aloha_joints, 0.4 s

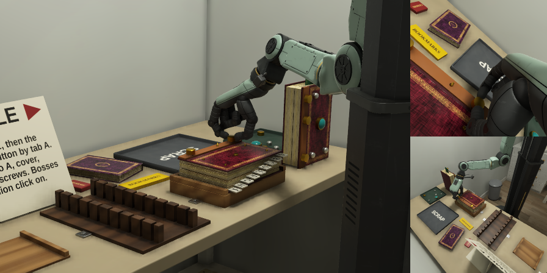R joints -10 2 92 24 -66 -41, 537 170 90, -1 0 -100, 68 73 0, 6, tips 22 38 128, 25 73 131, 8 54 76, -13 52 67. Torso joints 823. Base. Camera -1068 545 535, 95 -18 -26, -18 -98 1
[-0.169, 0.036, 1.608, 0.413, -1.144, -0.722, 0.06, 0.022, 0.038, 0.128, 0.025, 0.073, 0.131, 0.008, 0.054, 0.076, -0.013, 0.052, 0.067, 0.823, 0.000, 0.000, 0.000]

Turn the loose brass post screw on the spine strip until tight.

[-0.288, -0.038, 1.687, 0.073, -1.006, -0.117, 0.00, 0.023, 0.045, 0.125, 0.026, 0.065, 0.127, 0.008, 0.054, 0.076, -0.013, 0.052, 0.067, 0.823, 0.000, 0.000, 0.000]
